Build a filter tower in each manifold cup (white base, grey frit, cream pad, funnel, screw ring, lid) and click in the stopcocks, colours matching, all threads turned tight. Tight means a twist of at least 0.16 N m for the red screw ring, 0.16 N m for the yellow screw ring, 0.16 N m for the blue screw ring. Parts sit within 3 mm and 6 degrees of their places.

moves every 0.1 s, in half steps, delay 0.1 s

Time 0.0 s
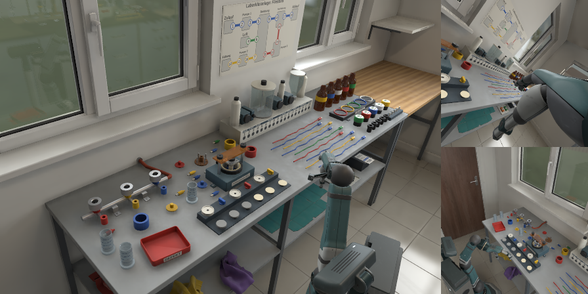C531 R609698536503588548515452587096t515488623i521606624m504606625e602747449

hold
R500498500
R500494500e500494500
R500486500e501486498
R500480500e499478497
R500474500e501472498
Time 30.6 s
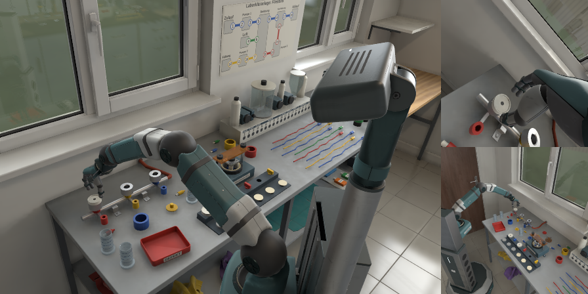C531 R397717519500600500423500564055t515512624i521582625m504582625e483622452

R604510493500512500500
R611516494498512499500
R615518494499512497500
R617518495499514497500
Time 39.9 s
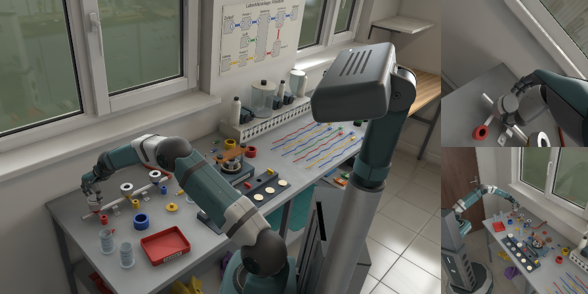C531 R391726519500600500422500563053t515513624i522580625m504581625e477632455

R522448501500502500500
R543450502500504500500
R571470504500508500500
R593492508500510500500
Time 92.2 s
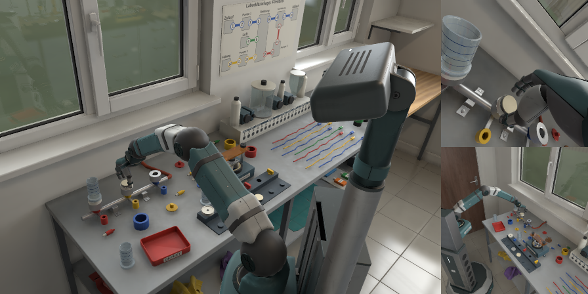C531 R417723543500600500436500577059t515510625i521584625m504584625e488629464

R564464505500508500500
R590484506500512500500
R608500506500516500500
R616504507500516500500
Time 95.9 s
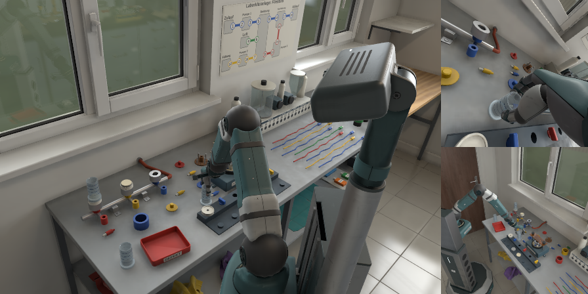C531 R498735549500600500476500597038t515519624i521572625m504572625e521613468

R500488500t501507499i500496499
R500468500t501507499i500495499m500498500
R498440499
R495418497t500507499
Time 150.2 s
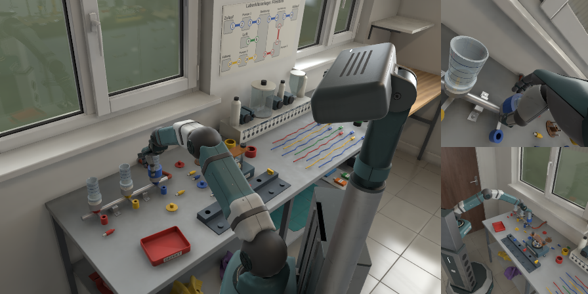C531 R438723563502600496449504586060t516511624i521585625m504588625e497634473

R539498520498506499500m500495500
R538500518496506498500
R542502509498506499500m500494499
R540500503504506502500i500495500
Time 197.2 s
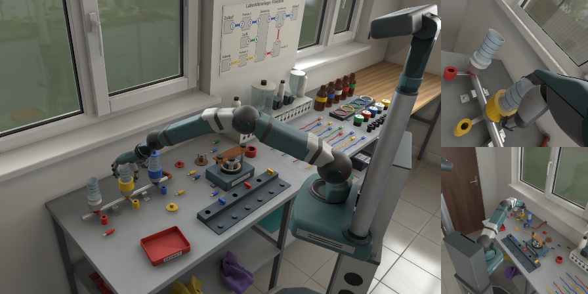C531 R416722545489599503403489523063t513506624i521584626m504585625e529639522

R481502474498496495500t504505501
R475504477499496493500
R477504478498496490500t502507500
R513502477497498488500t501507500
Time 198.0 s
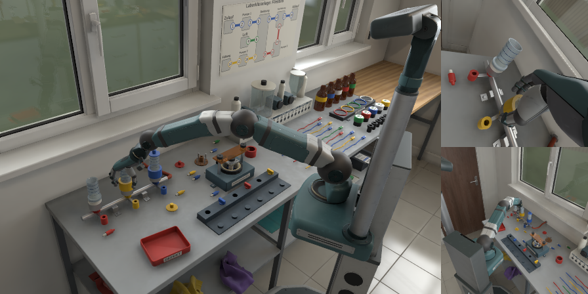C531 R418723536503600499402503519060t517512625i521584625m504588625e528641519

R505502542499506497500m499496500
R512498541499506497500m499495500
R514500542499506497500m500494500
R522500539500506500500m500494500
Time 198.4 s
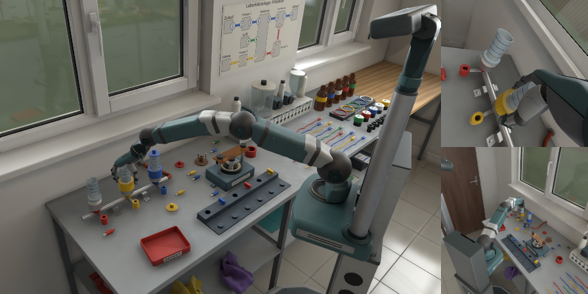C531 R418723543506600499403506523064t515509625i522588625m504588626e527644522

R524500533502506505500i499495500
R493500521505502518500i499493500m500501500
R459500508507500528500i499492500
R466500489507496523500i500498500m500502500
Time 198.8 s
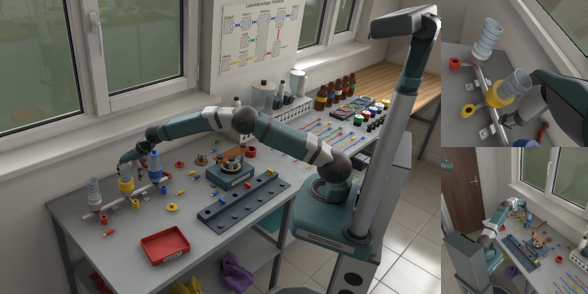C531 R420723550500600500403501526060t515509625i521585625m504583626e529640524

R491498472504496515500i500501500
R501496465500496504500
R494500464500496496500t503503500i500502500
R486504469499494493500
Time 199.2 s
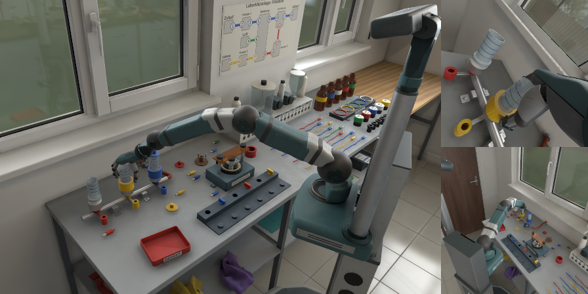C531 R416722545489599502403489524063t513506624i521584625m504584625e529639522

R481502474499496493500t504505500
R473502477499496493500
R475504477497496492500t502507500
R513502477497498488500
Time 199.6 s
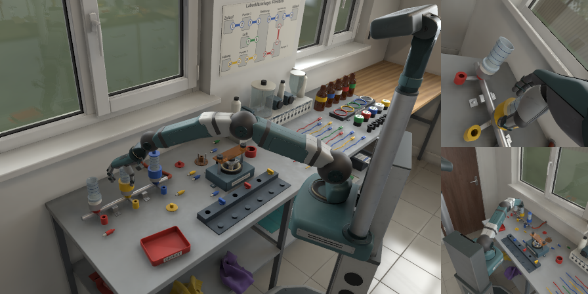C531 R413723539494600501402494520065t517505624i521585625m504584625e527644520

R551500480496498485500t499507500
R543494498497500488500t499501500
R512498521498504490500t498498500
R498502537498506495500
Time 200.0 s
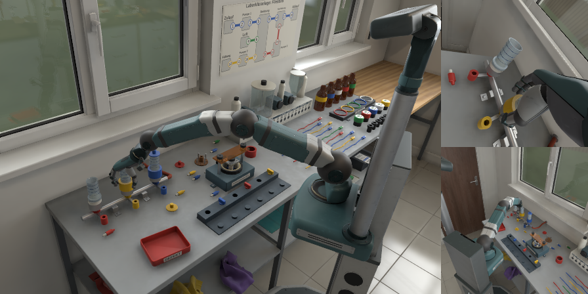C531 R418723536503600500402503519060t517512624i521585625m504588626e528641519

R505500542499506497500t499498500m499496499
R511498543499506497500m499495499
R512500541499506497500t500499500
R522502539500506500500i500496500m500494499
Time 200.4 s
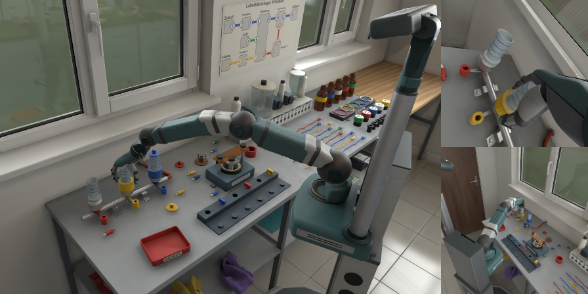C531 R418723543506600499403506523064t515509624i521588625m504588625e527644522

R525500531500506504500i500495500m500497500
R494500522503502517500i500493501m500501501
R459500508507500528500i500492501
R466500489506496525500i500497500
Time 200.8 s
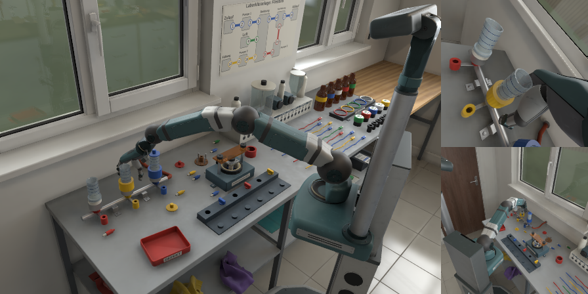C531 R420723549501600499404501526061t515509624i521586625m504583625e529640524

R490498473504496515500i500501500
R501498465502494505500
R494502464500494496500i500502500
R486504469499496493500t503503501
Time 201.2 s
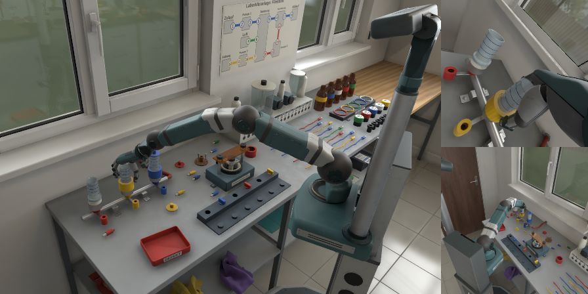C531 R416722545489599503403489523062t513507624i521584626m504584626e529639522

R481502474499496493500t504504501
R473502477499496493500t503506501
R475504477498496490500t503507500
R513502477497498488500t501508500
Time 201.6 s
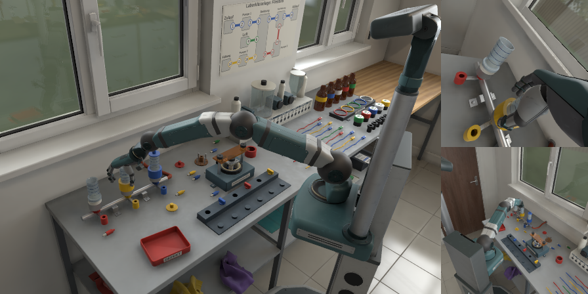C531 R413723540494600501402494520065t516505625i521585626m504584626e527644520

R552500478496500485500
R550494483498500490500t498501500
R521498492t498498500
Rt498497500m500496499
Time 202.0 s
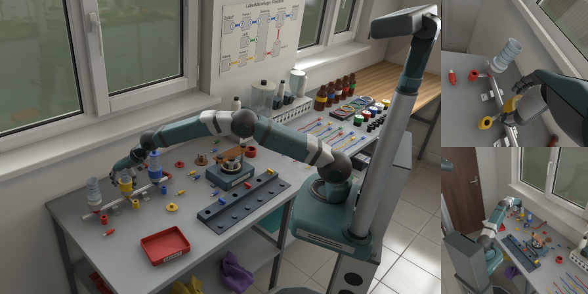C531 R419723535502600499402503519060t517512625i521585626m504589626e528639518

Rm500495499
R503500503m500495499
R497500516499502497500m500494499
R492500532498504495500m500493499
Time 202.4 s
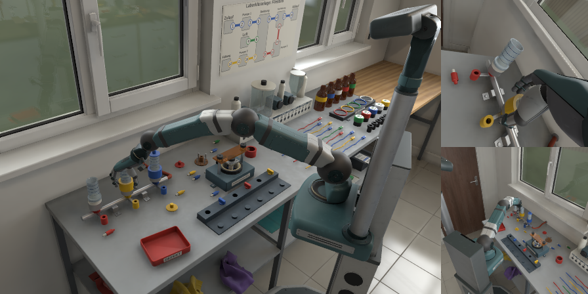C531 R419723535503600500402503519062t515509625i521585626m504589625e528639518

R497500540499506497500
R504500544498506499500m499493500
R511500543499506497500m499492500
R514500542500506496500
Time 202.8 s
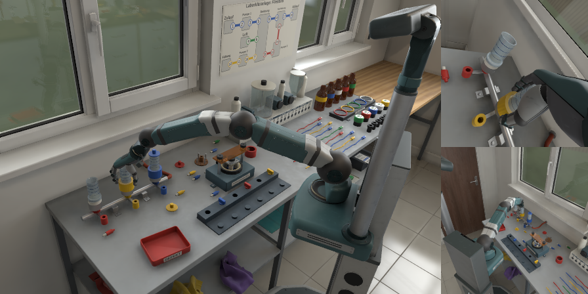C531 R418723541505600499402505522063t515509625i521585626m505588625e527643521

R524502540499506497500i500497500m499492499
R527502532500506504500i500495500
R494500522505504518500i499493500m500502500
R459498508507500528500i499492500m500505501
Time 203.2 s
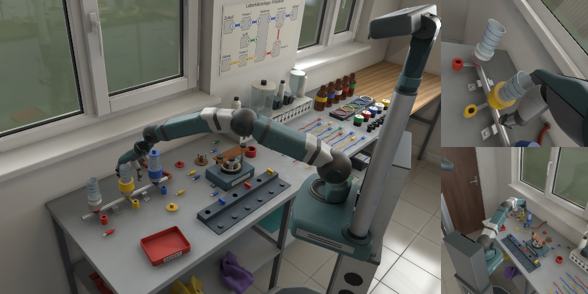C531 R421723549505600499403505526061t515509625i521590625m504579625e529641524

R464498488506496525500i500496500
R490500473504496515500i500501500
R501500465500494504500
R494502464500494496500t503502500i500502500
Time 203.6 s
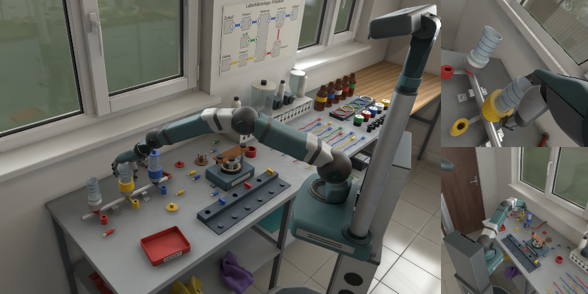C531 R416722547490599503404489524062t512507624i521583625m504584626e529639523

R486504469499496493500t504503500
R481502474498496495500t504504500
R473502477499496493500
R476504480498496490500t502506500
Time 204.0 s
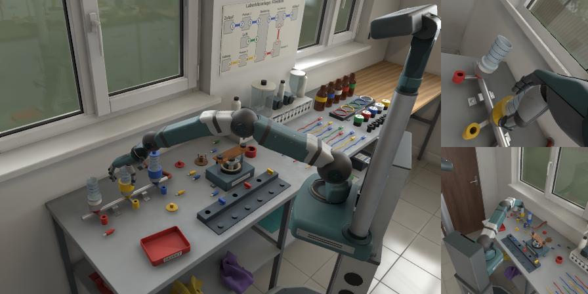C531 R414723541493600502402493521064t515506624i521585625m504584626e528642520

R512502479497498488500
R551500480496500485500t500506500
R543494498497502488500t499501500
R512498521499504493500t498498500
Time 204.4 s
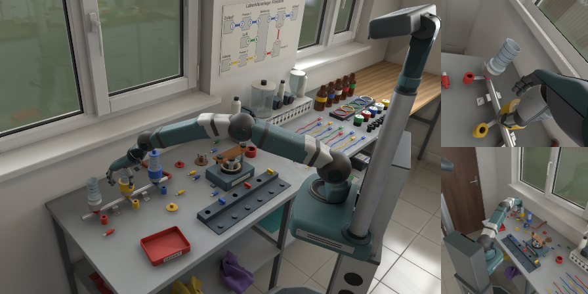C531 R416723536501600500402501519059t517511624i521585625m504584626e527642519

R498502539500504496500m500496499
R505500542499506497500m500496499
R511500543499506497500m500495499
R512500541499506497500
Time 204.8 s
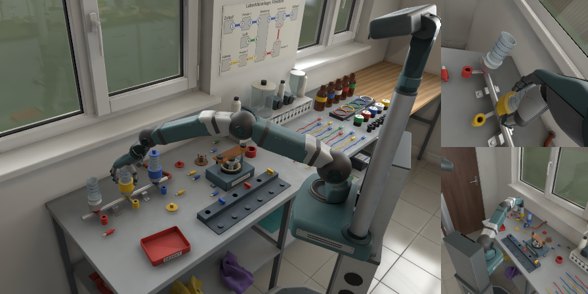C531 R418723541505600499403505522063t516509624i521586625m504588626e527643521

R522500539499506497500m499494499
R524502533501506503500i500495500m499497500
R494500522505502518500m500501501
R461500508507500528500i500492501
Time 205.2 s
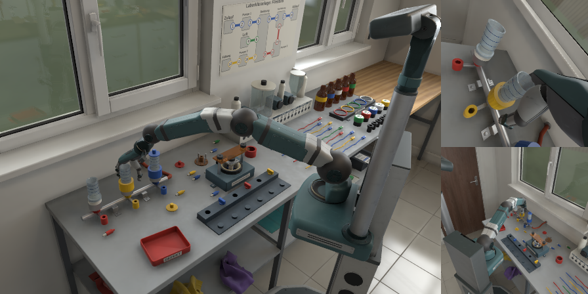C531 R421723549505600499404505526062t515509624i521590625m504582625e529641524

R466500489506498525500i500497500m500502500
R490500473504496515500i500501500
R501496465502494505500m500501500
R493500464500494496500
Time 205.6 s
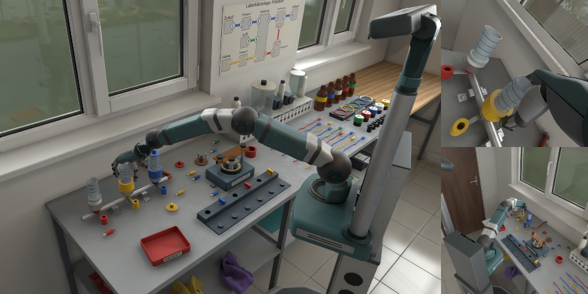C531 R416723547490599502404489524062t513507624i521583625m504584625e529639523

R486504469499496493500t503503500
R481504474498496495500
R473502477499496493500t503505501
R477504478498496490500t502506501
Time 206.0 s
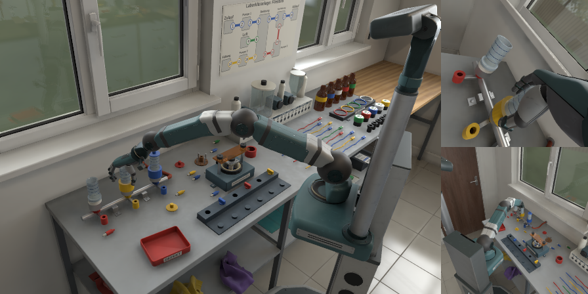C531 R414723541493600502402492521065t515505624i521584625m504585625e528642520

R513502477497498488500t501507500
R550498481496500485500t500507500
R542494500497502488500t499501500
R511498523499504493500t498498500
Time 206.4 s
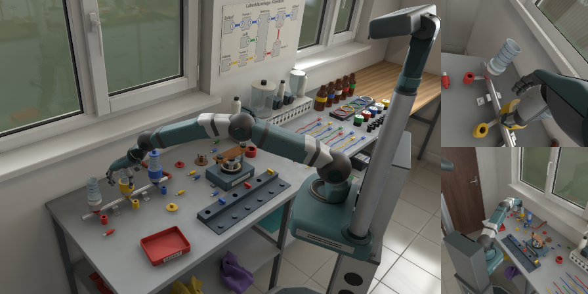C531 R416723536501600500402501519059t517511625i521584625m504585625e527642519

R493506539500504500500
R495508544503504508500t499498500m499496500
R498504528508494506500m499496499
R498502508515482500500
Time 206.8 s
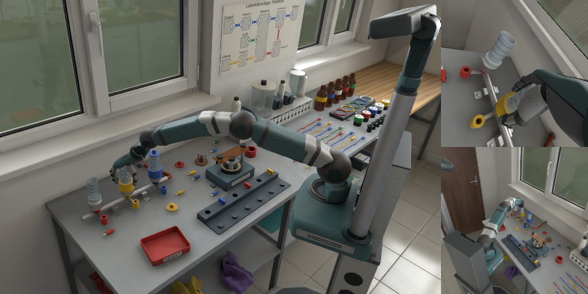C531 R417724543501600501402501521061t515509625i521585625m504585626e527643521

R498500499519474498500m501500500
R501500498521474498500m500501501
R502500496520474500500
R500502496520474500500
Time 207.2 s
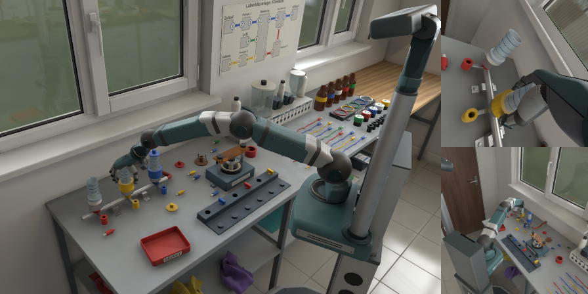C531 R417724543501599512400500506061t515509625i521585625m504584625e527643521

R500502496520474500500
R502500496519476502500
R503500497513484501500
hold
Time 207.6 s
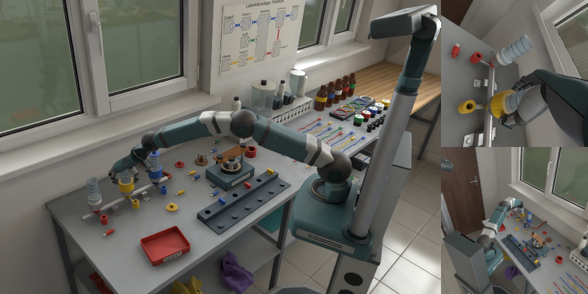C531 R417724543496596527401500486061t515509625i521585625m504585626e528640520

R500500500
hold
Rt500505500i500494500m500495500
Rt500510500i500490500
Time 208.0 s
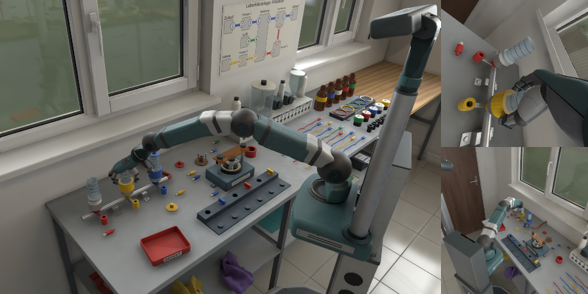C531 R417724543496596528401500485061t515509625i521584625m504585626e528640520

Ri500495500m500494500
Rt500502500i500498500m500498500
Rt500510499i499493500m500496499
Rt501518497i499487498m501494498
R500500500498502499500t501521497i499486498m501493498
R499500502492510498500t501522496i500485498m500491498
R498498504483520499500
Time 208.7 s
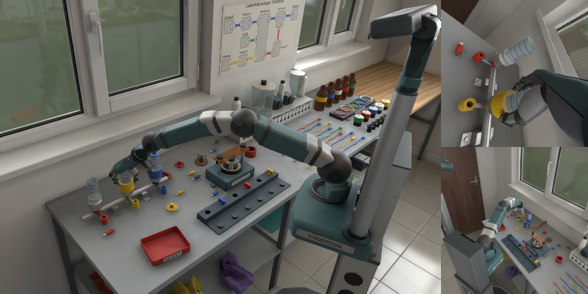C531 R417724543496596527401500485053t516513625i521580625m504581625e528640520

R497498505480526500500
R499498506480528500500
R499498506480528500500
R499498506479528502500
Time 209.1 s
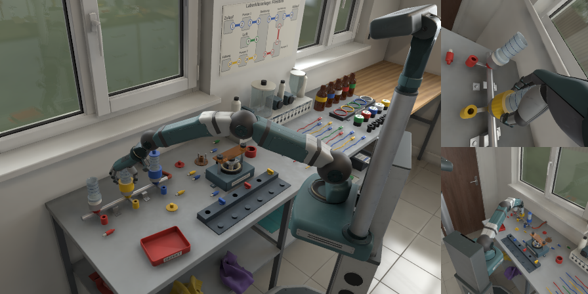C531 R417724543500599515400500501052t514513624i522580625m504580625e527642521

R501498507481528502500
R501498507480528504500t505522497
R501500507480528504500
R503500508480528504500
